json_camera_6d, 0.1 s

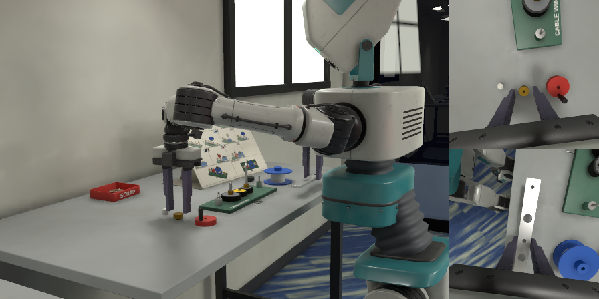R 300 88 1678, 2 99 15, -86 -6 51, 32. L -128 159 1356, 2 99 15, 87 6 -49, 45. Base. Camera 394, -2 -99 -15
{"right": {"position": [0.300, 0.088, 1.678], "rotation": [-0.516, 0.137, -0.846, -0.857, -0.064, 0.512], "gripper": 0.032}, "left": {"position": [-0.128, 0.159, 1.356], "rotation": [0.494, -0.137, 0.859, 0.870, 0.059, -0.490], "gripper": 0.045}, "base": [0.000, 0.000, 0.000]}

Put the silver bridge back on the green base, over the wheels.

{"right": {"position": [0.270, 0.050, 1.657], "rotation": [-0.515, 0.139, -0.846, -0.857, -0.062, 0.511], "gripper": 0.022}, "left": {"position": [-0.128, 0.159, 1.356], "rotation": [0.487, -0.138, 0.862, 0.873, 0.056, -0.484], "gripper": 0.045}, "base": [0.000, 0.000, 0.000]}
